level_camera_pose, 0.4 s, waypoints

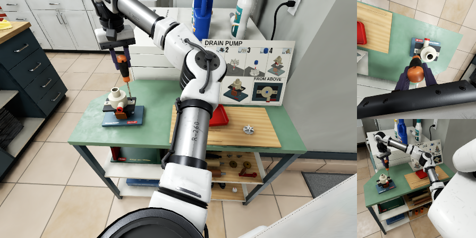R -202 319 553, -1 100 -2, -90 -2 -43, 31. Base. Head -24 48. Camera 590, 0 74 67, 100 0 0
R449580388499600498410498457031 B500500500 E500500

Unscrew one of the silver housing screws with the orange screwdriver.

R451580388499600498413500550022
